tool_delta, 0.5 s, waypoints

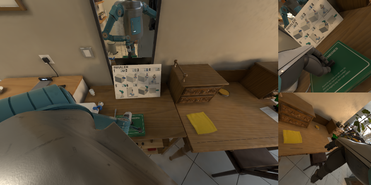R 555 343 -16, 0 100 0, 67 0 74, 96, tips 15 -12 123, 21 106 124, 4 106 125. L -68 619 281, 0 100 1, 4 1 -100, 9, tips 15 -34 124, 20 -58 125, 4 -58 125. Base. Head 42 48. Camera 687, 0 74 68, 100 0 0

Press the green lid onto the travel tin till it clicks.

R500500500 L500501513500500500491t502482493i499513495m501507497 B500500500
